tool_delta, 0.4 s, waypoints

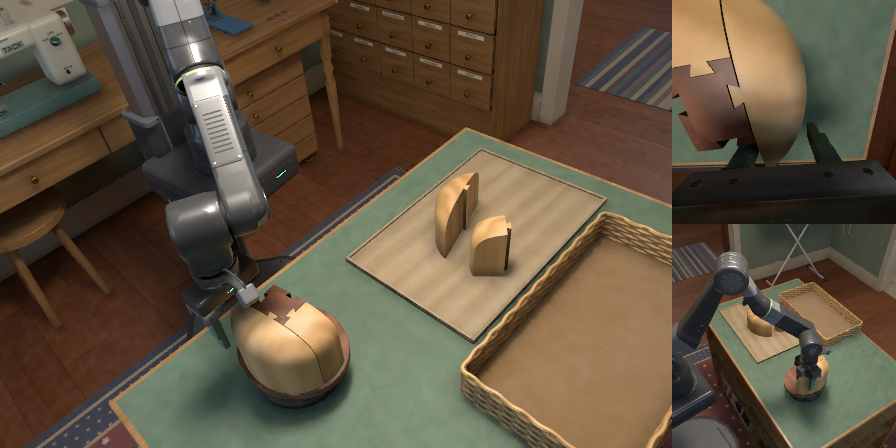R -253 699 541, 0 100 -1, -67 -1 -74, 58. Base. Camera 840, -9 67 73, 99 14 0

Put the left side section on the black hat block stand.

R502481425498503488500 B500500500
